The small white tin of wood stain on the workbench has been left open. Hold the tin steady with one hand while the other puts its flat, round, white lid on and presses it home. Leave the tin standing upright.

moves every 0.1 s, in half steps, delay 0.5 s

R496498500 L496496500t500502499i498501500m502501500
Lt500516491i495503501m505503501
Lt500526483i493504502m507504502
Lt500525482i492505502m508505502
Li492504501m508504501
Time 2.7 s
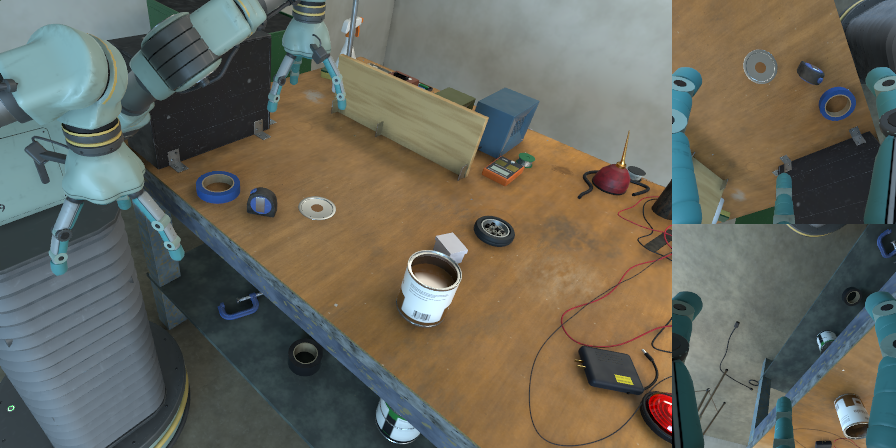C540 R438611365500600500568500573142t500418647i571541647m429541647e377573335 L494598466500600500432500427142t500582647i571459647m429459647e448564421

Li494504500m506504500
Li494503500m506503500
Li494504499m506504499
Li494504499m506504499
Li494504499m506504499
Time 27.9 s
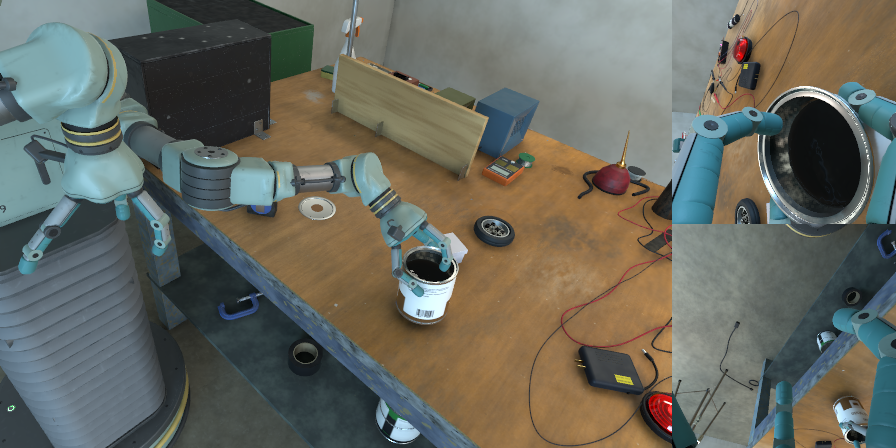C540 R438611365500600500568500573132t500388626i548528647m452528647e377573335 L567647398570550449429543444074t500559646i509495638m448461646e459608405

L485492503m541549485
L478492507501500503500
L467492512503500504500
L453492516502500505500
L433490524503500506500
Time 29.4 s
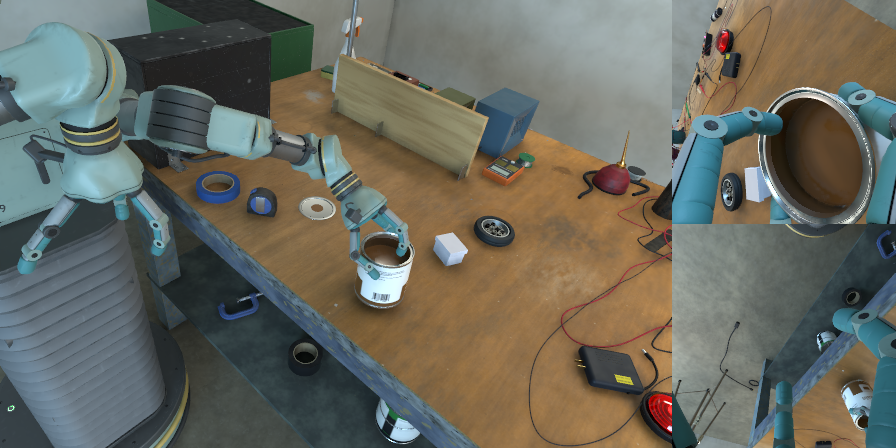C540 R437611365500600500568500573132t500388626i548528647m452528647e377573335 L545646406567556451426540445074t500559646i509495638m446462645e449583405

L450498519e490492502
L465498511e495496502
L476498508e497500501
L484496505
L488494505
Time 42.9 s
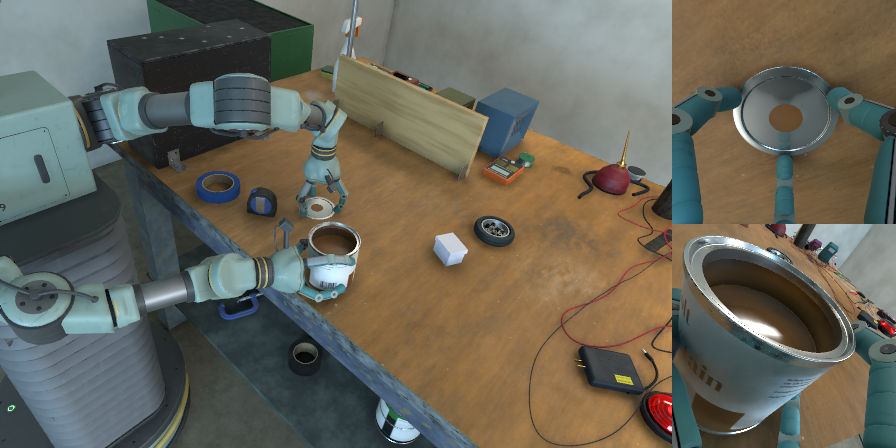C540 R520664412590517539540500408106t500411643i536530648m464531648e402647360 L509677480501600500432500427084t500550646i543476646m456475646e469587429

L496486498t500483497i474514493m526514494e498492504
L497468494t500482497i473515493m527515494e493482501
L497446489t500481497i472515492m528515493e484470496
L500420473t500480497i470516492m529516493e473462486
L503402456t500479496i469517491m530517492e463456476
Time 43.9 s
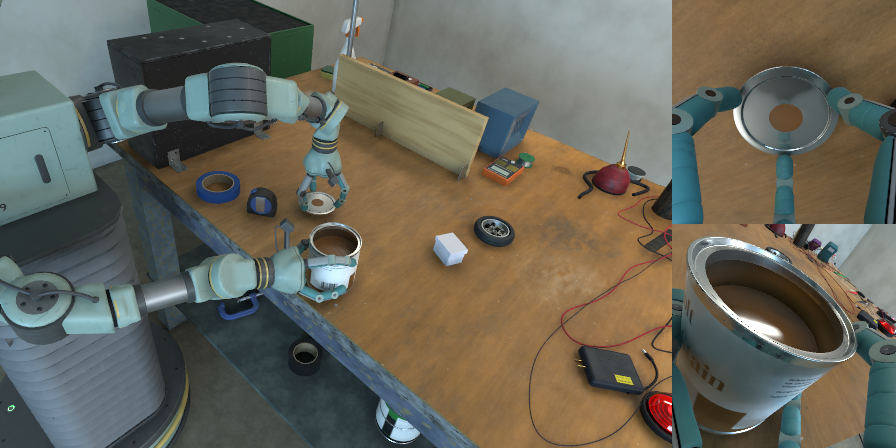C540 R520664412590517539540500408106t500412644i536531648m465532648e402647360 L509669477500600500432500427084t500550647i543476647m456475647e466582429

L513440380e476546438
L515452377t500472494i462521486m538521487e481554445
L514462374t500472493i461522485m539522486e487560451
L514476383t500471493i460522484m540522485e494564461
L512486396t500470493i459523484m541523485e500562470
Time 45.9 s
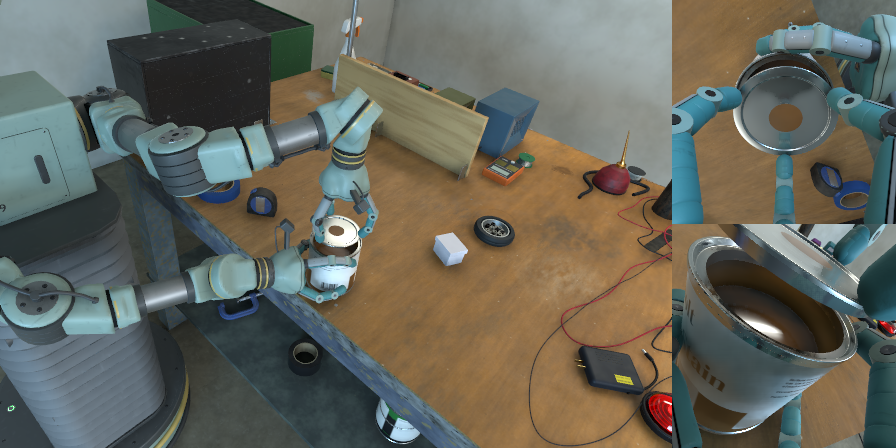C540 R520664412590517539540500408106t500413644i536532648m465532648e402647360 L517642418500600500432500427084t500550646i543476647m456475647e451599400

L496514498
L496512500
L496510500
L497510501
L497510501
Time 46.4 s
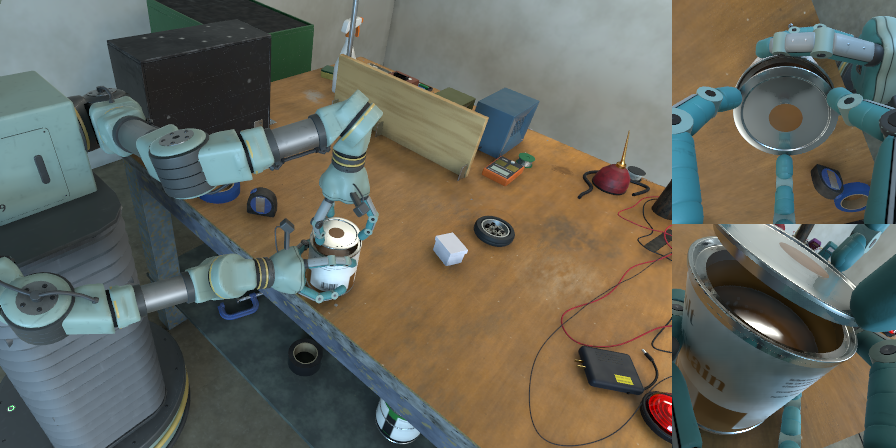C540 R520664412590517539540500408106t500413644i536532648m465533648e402647360 L518643418500600500432500427084t500550646i543476647m456475647e451600399

L496514500
L497520501e511536501
L498524504
L498530504
L498532504
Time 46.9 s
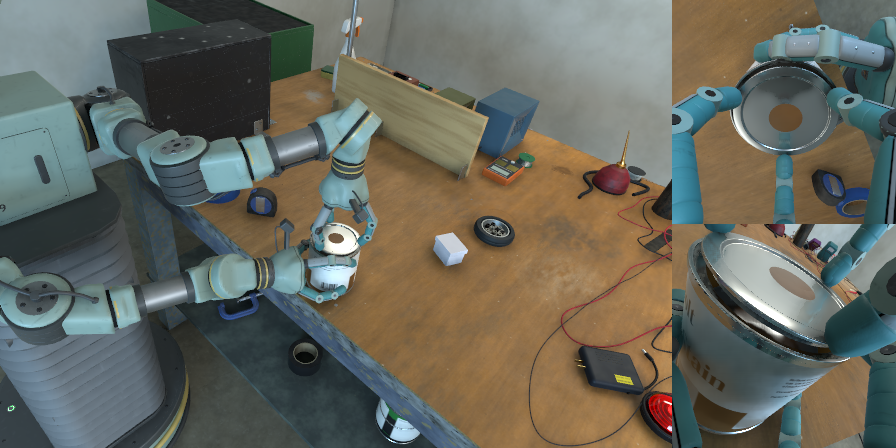C540 R520664412590517539540500408106t500413644i536532648m464533648e402647360 L518647418500600500432500427084t500550646i543476647m456475647e451603399

hold
R496500507
hold
L498532508
hold
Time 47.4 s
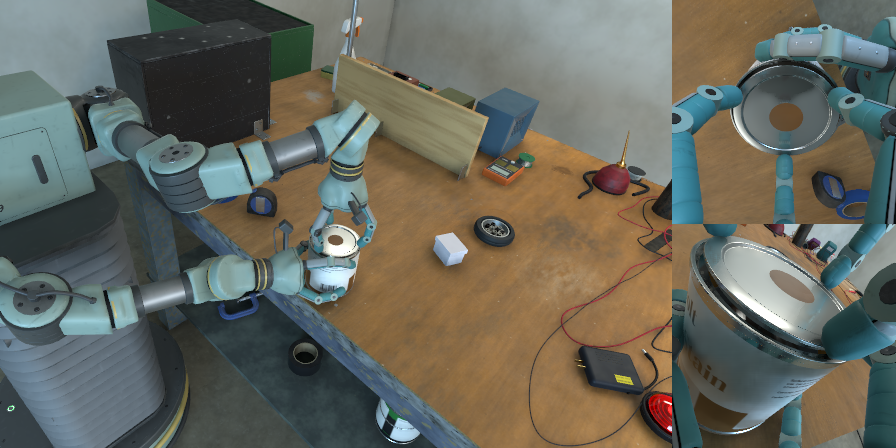C540 R519664411591517539539500408106t500414644i535532648m464533648e402647360 L518647417501600500432501427084t500550646i544477647m457475646e452606398

L498530508
L498522508
L500512509
L500504509
L498498508
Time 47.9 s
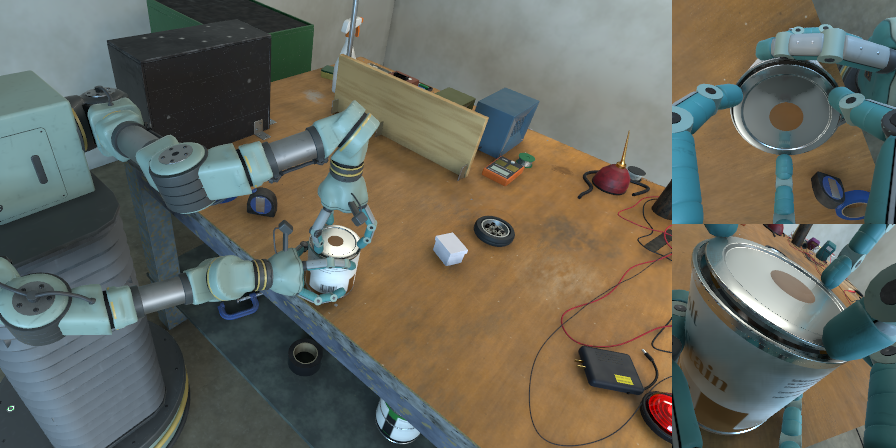C540 R519664411591517539539500408106t500414645i535533648m464534648e402647360 L518647417501600500432501426084t500551646i544478646m457475646e452606399

L498494508
L497492505
R495498504
hold
hold
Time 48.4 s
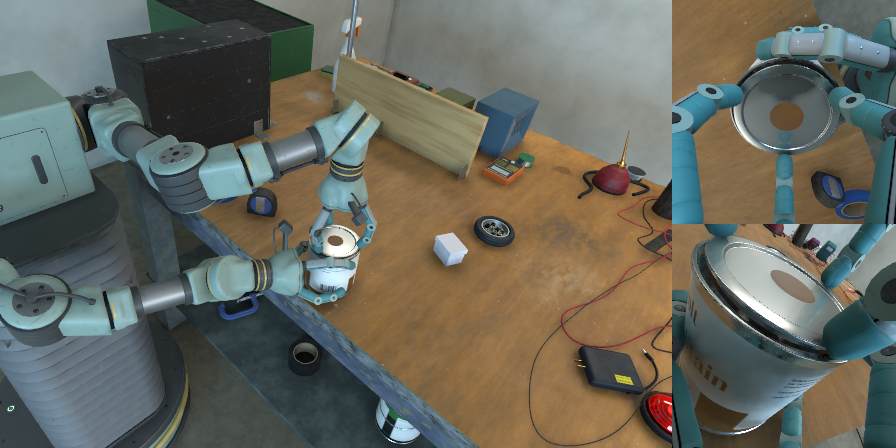C540 R519664411591517539539500408106t500414645i535533648m464534648e402647360 L518647417501600500432501426084t500551646i544478647m457476646e452606399

hold
Rt500487494i508505500m492505500
Rt500480488i512507499m487507499
Rt500476482i517507498m482507498
R496498503t500480483i511501499m490501499
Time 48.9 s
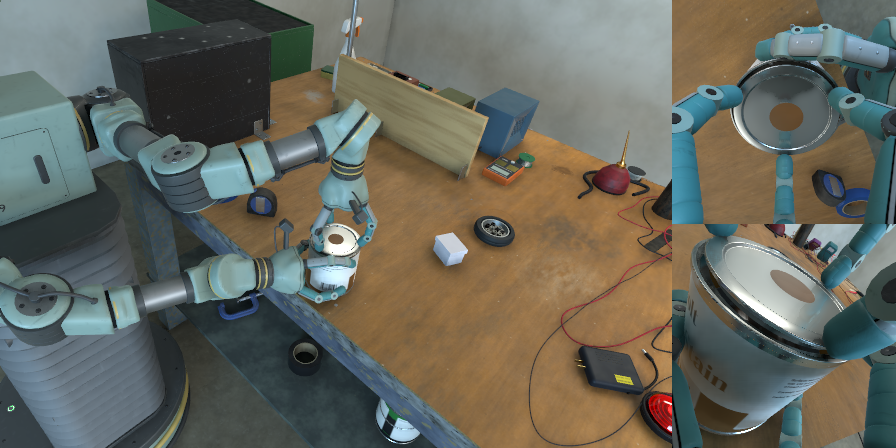C540 R520664412590517539540500408106t500414645i535533648m464534648e402647360 L518647418501600500432501426084t500551646i544477647m457476646e452606399

Ri502493500m499493500
Rt500494494i497491500m504490500
Rt500498498i496492500m504491500
Ri495490499m505489499
Ri494487499m507486500
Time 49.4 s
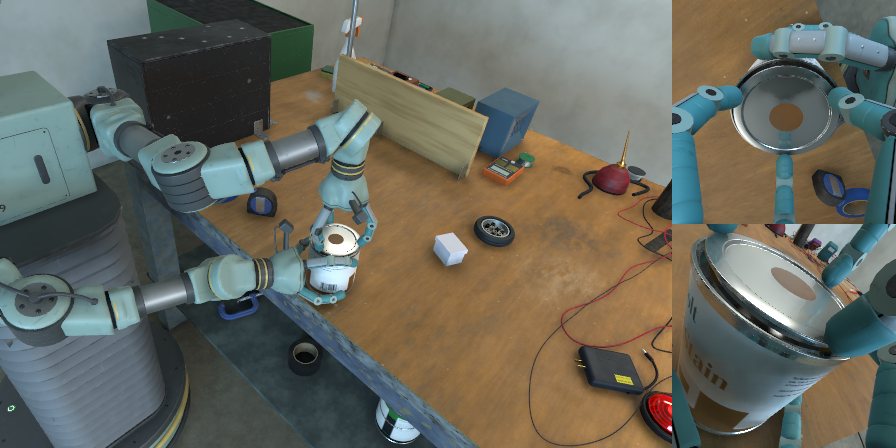C540 R520665412590517539540500408135t500395633i546539647m453539647e402647360 L518647418500600500432500427084t500550646i544477647m456475647e452605399

Rt500501501i493486498m508484499
R492494507t500503503i492487499m508485500
Ri492491500m508489500
Rt500503502i493495501m508494500
Li460523483m542522484
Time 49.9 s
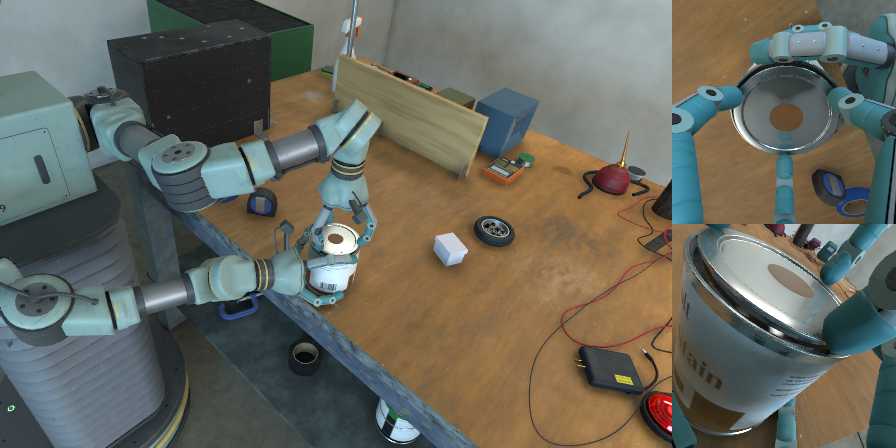C540 R520665411590517539540500408139t500382622i548531647m452531646e402648360 L518647418500600500432500427084t500550646i543477647m456476647e452605399

R494494508 L501496494t500480497i472517492m532515492
R494496503 L500498496t500501501i497503500m507501500
R494496499 L498498495t500516500i516492500m489490500
R489496494 L498498495t500518500i519489500m486488500
R481494488t500501501i509510499m491510499 Li519489499m486489499
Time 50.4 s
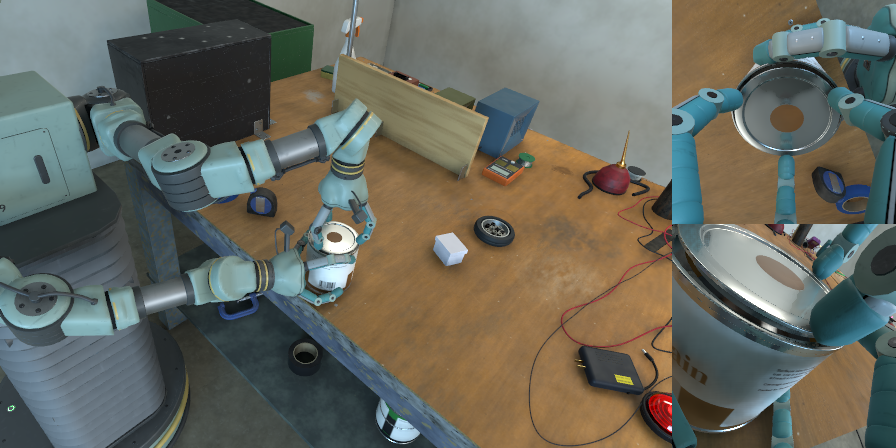C540 R520665411591518539539500408126t500385625i544523647m456523647e402647360 L517647419500600501432501427084t500550646i541476647m454477647e452605399

R471492483i512516498m486517498 Li507496499m494496499
R454488476i509510499m489513499 L495494502t500501500m500500499
R439486470t500501500i501500500m498500500e465516432 L496488500
R421478466i498495501m503494501 L496476500
R409470462i497495501m504494501 L497462501
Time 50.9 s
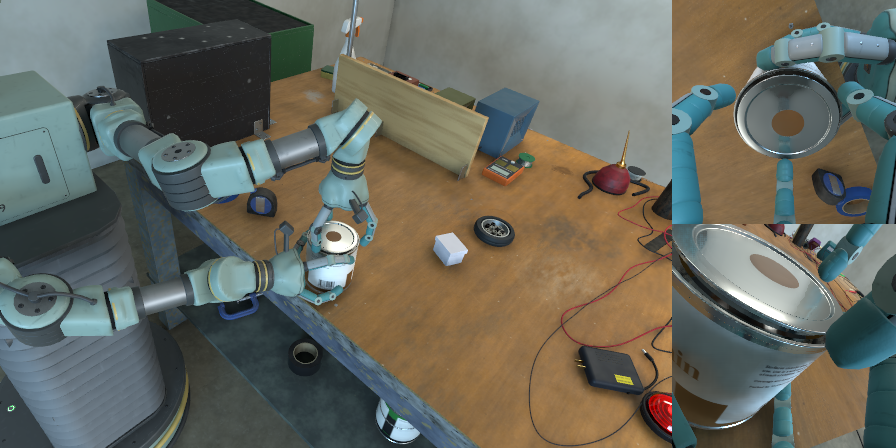C540 R520665411590517539540500408120t500387625i540521647m460521647e402647359 L518647418500600500432500427108t500563647i552470648m446469647e452605399

R408464461i498497500m503496500 L497442501
R414462466 L497424501
R429462472 L497414501
R443466479 L496418503
R463472485 L497436501
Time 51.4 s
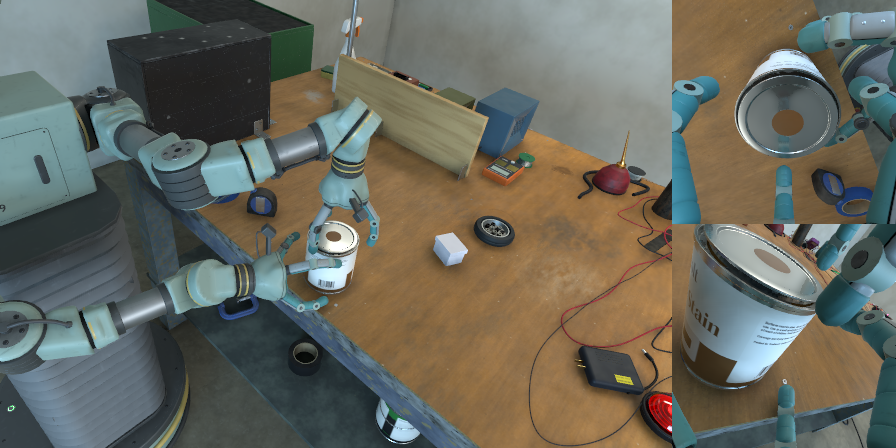C540 R510663405590517539540500408136t500388626i549530647m450531646e395651347 L518646418500600500432500427120t500568647i559466647m441466646e452604399

R475480492 L497458501
R487488495 L497478501
L496490500
hold
hold
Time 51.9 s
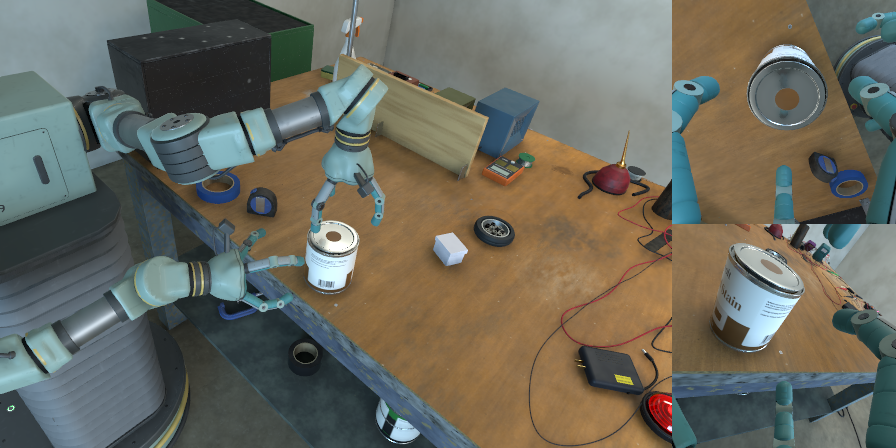C540 R493656398590517539540500408131t500388626i547527647m453527646e385653332 L518631418500600500432500427120t500568647i559466647m441466646e452593403

L496496500
hold
hold
hold
hold
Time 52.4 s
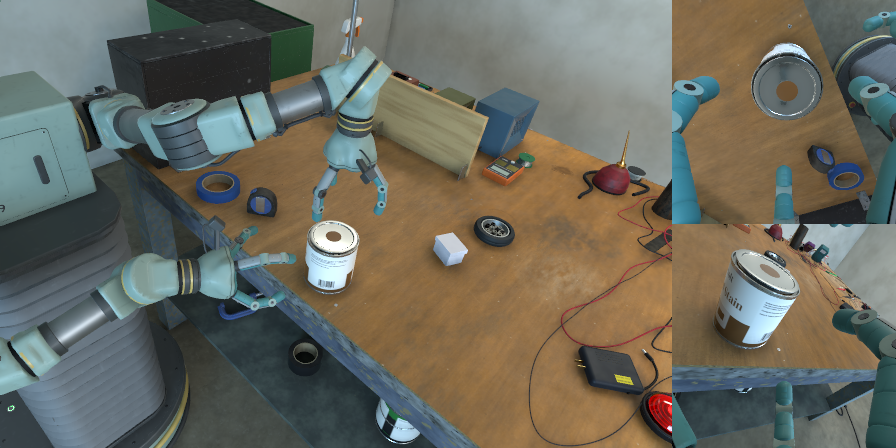C540 R490653397590517539540500408131t500388626i547527647m453527646e383652330 L518626418500600500432500427120t500568647i559466647m441466646e452590405

hold
hold
hold
hold
hold
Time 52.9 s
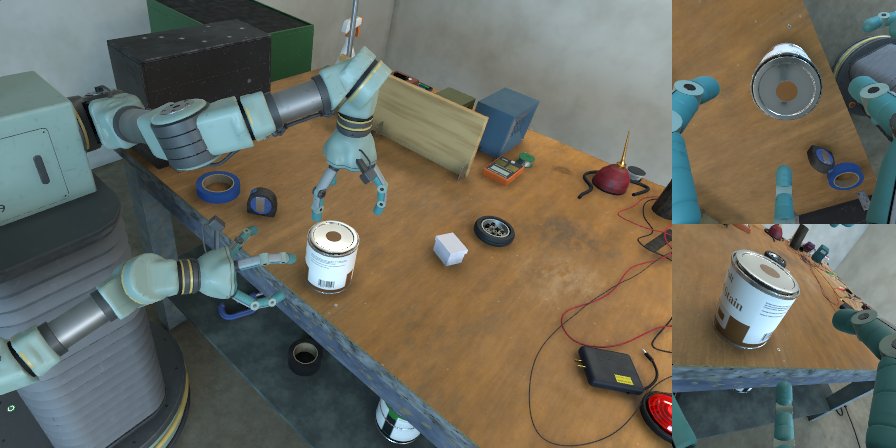C540 R490653397590517539540500408131t500388626i547527647m453527646e383652330 L518626418500600500432500427120t500568647i559466647m441466646e452590405

hold
hold
hold
hold
hold
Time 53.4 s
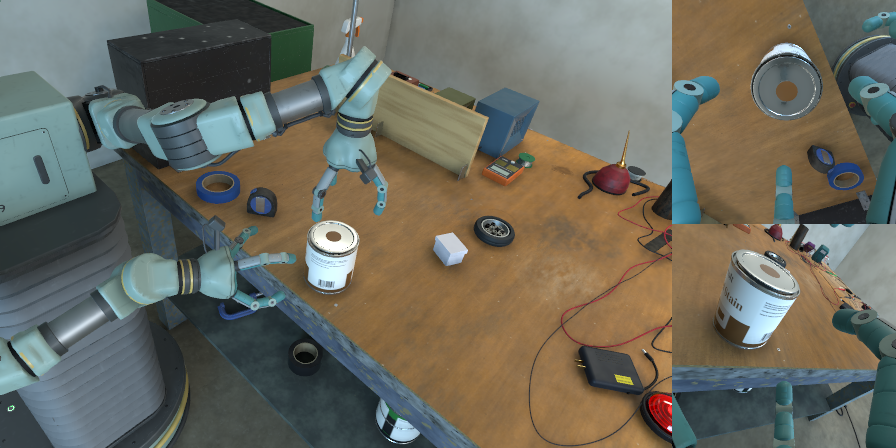C540 R490653397590517539540500408131t500388626i547527647m453527646e383652330 L518626418500600500432500427120t500568647i559466647m441466646e452590405

done
